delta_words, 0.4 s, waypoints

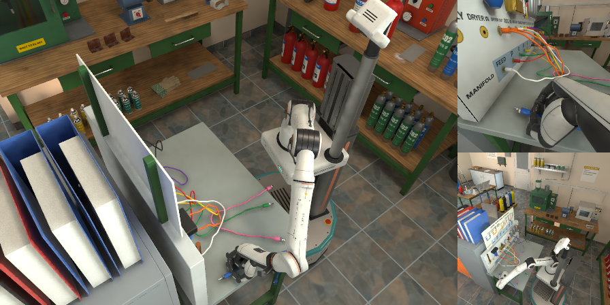R 34 1404 554, -49 83 -28, -49 0 87, 0, tips 25 59 155, 27 79 157, 9 64 89, -14 60 80, -31 59 72. Base. Camera 1409, 1 77 64, 100 -1 0

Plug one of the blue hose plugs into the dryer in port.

R up 23t500508496i501493497m500500500r499502499l501499501 B500500500
